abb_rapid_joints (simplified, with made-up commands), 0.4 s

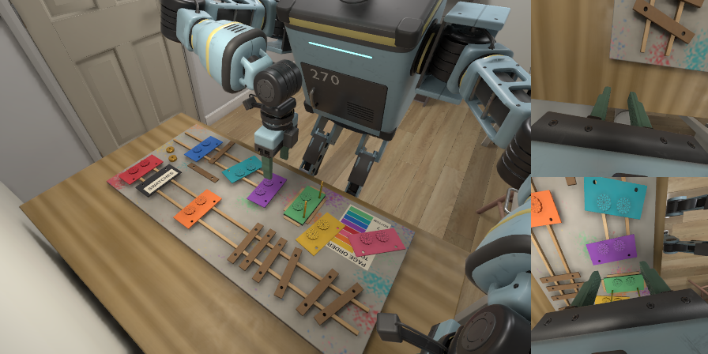R joints 132 13 -103 102 -79 78 -9, 435 2 109, 0 0 -100, -100 -10 0, 69. L joints 118 36 -97 42 102 -84 -91, 664 396 66, 1 -13 -99, -99 10 -2, 31. Torso joints 391. Base. Camera 833 277 561, -55 -43 -72, -60 80 -2
T_ROB_R: MoveAbsJ [131.8,12.8,-102.6,102.4,-78.5,78.3,-8.6], v10, fine, tool0;
T_ROB_R: g_MoveTo 69.4;
T_ROB_L: MoveAbsJ [117.8,35.9,-97.1,41.8,102.5,-83.7,-90.9], v10, fine, tool0;
T_ROB_L: g_MoveTo 31.2;
Set_torso [391.0];
Set_base [0.0,0.0,0.0];

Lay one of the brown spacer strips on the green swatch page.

T_ROB_R: MoveAbsJ [136.5,21.2,-107.8,109.4,-76.9,74.4,39.5], v150, fine, tool0;
T_ROB_L: MoveAbsJ [118.0,36.2,-97.1,42.5,102.3,-83.5,-90.4], v10, fine, tool0;
Set_torso [389.9];
Set_base [0.0,-0.2,0.0];
